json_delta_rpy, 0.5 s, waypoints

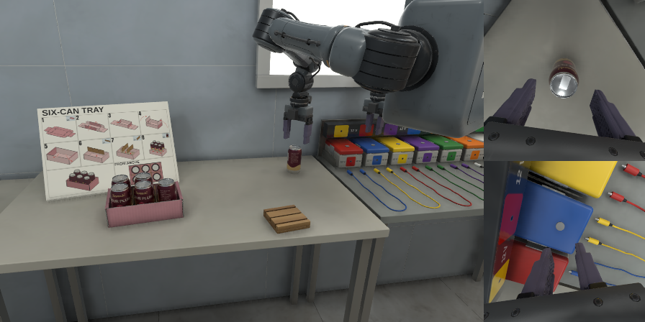R 339 -342 149, 0 0 -100, -100 -2 0, 32. L 482 -43 140, 0 0 -100, -99 -11 0, 78. Base. Camera -292 895 511, 70 -61 -36, -65 -76 2

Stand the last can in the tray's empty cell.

{"right": {"position": {"x": -0.4, "y": -0.2, "z": 0.0}}, "left": {"position": {"x": 0.5, "y": 3.0, "z": -52.9}, "rotation": {"roll": -0.1, "pitch": 0.0, "yaw": 0.0}}, "base": {"forward": 0.0, "left": 0.2, "turn_left": 0.0}}
